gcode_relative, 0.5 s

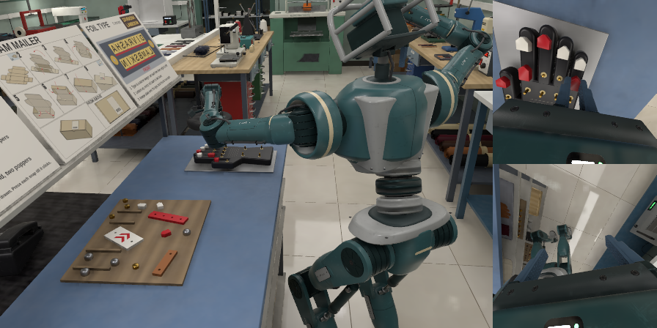R 312 -310 321, 0 0 -100, 0 -100 0, 110. L 588 287 49, -1 1 -100, 83 -56 -1, 16. Base. Camera -788 800 646, 82 -38 -43, -44 -90 -5

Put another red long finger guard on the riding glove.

T2 G91 G1 X0.1 Y0.1 Z0.5 A-0.3 B0.0 C-0.1 S31.6
